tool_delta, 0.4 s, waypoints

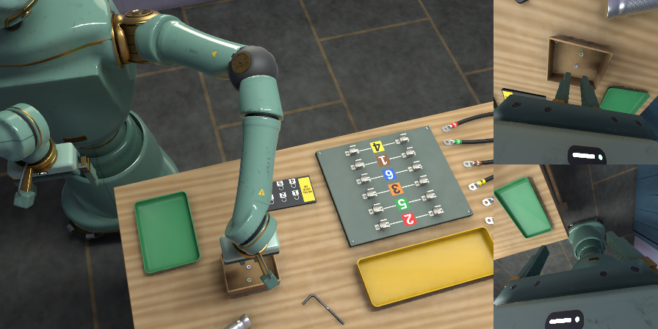R -350 837 363, 0 100 0, -98 0 -18, 110. L 22 970 252, 1 100 0, -98 1 -21, 20. Camera 1902, 2 90 44, 100 -2 0

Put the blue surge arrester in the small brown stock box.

R500500500500500500500 L475498446500500500500
